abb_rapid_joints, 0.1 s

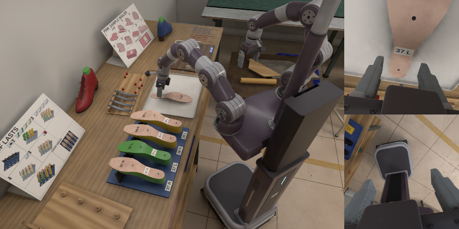R joints -11 -14 26 115 0 54 11, 322 -136 1110, 0 0 -100, 0 -100 0, 94. L joints 8 51 12 76 -12 34 -131, 568 286 900, 12 13 -98, -74 67 0, 59. Torso joints 739. Base. Camera -467 724 1946, 60 -29 -75, -48 -88 -4
T_ROB_R: MoveAbsJ [-11.4,-14.1,25.6,114.6,0.0,54.0,11.4], vmax, fine, tool0;
T_ROB_R: g_MoveTo 94.0;
T_ROB_L: MoveAbsJ [8.0,51.4,11.9,75.7,-11.7,33.7,-130.8], vmax, fine, tool0;
T_ROB_L: g_MoveTo 59.2;
Set_torso [739.5];
Set_base [0.0,0.0,0.0];

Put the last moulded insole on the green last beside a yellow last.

T_ROB_L: MoveAbsJ [7.5,52.6,13.4,76.2,-12.7,30.4,-130.0], vmax, fine, tool0;
